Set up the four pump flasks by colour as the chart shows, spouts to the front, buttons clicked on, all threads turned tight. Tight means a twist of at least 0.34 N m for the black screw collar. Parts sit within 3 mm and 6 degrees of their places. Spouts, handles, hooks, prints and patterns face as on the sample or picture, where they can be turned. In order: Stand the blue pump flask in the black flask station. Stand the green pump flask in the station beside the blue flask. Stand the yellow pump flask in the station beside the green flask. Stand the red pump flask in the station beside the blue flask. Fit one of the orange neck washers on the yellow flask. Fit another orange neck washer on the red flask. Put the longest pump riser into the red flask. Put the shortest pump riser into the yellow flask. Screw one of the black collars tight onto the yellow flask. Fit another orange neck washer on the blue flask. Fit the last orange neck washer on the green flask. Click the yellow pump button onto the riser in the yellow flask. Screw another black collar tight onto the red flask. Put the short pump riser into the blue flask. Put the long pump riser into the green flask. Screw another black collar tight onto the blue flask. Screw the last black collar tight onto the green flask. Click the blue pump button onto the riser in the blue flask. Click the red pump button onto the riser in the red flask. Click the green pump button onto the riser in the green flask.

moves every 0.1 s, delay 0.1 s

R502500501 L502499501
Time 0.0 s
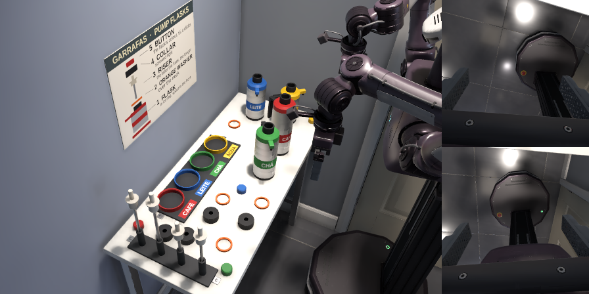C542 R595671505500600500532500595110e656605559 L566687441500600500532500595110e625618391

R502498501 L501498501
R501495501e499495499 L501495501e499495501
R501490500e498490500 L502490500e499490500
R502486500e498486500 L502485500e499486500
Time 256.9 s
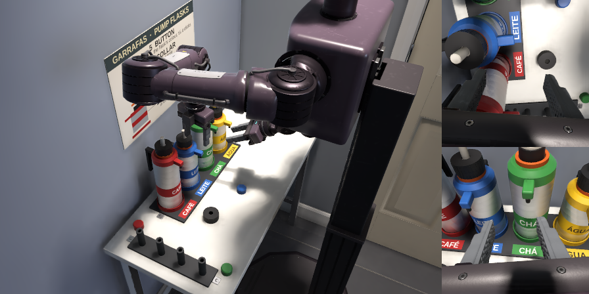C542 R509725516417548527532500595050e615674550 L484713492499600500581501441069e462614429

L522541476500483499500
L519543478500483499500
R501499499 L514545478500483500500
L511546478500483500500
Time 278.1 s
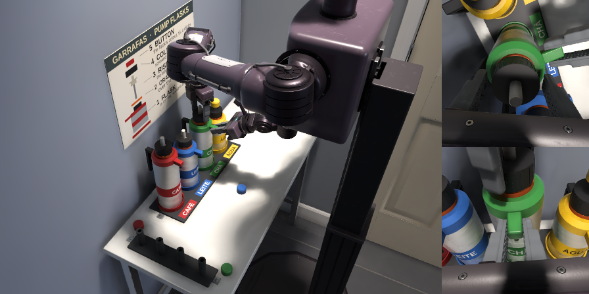C542 R494728527422548539545500589017e606679546 L483717534500600500562500422066e481623464

Le500497502
hold
hold
hold
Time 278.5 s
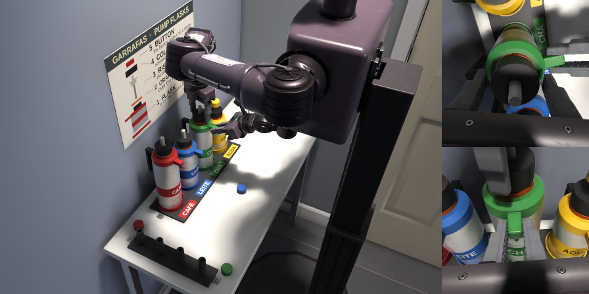C542 R494728527422548539545500589017e606679546 L483717533500600500570500429066e481622464

L500499499500500500460
L500499498500500500460
L501499498500500500460
hold
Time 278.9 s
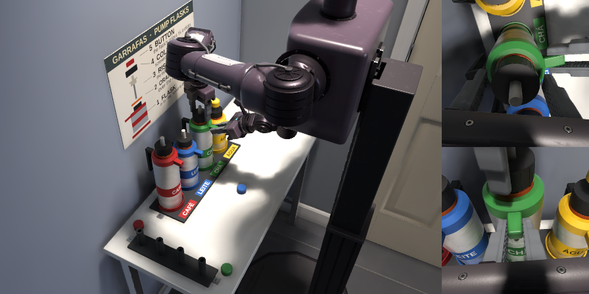C542 R494728527422549539545500589017e606679546 L483717533500600500570500429066e481622464

hold
L500499498500500500460
L500499498500500500490
L500499498500500500490
L500499498500504500490
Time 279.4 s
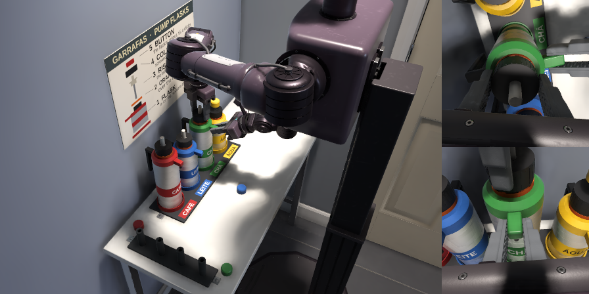C542 R494728527422549539545500589017e606679546 L483717534500600500570500429053e481622464

L501499498500511500500
L501499498500521501500
L501499498500531500500
L500499498500539500500
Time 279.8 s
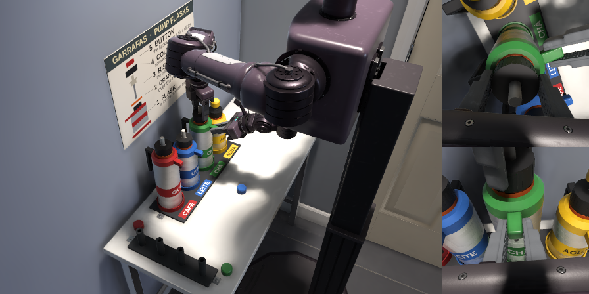C542 R494728527422548539545500589017e606679546 L484717533500600500552500414053e481620465

L501499497500544500500
L501499497500546500500
L500499497500546500500
L500499497500547500500
